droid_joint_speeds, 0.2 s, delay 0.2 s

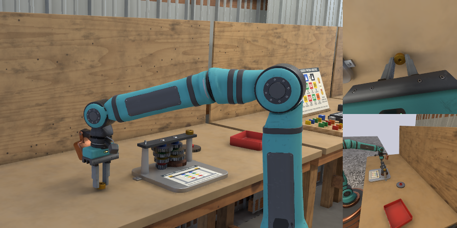R joints -21 -1 109 0 72 20, 599 205 25, 0 0 -100, -2 100 0, 28. Camera -459 1051 525, 66 -73 -20, -74 -67 3

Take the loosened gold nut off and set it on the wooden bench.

[0.00, 0.00, 0.01, 0.00, -0.01, 0.00, 1.00]
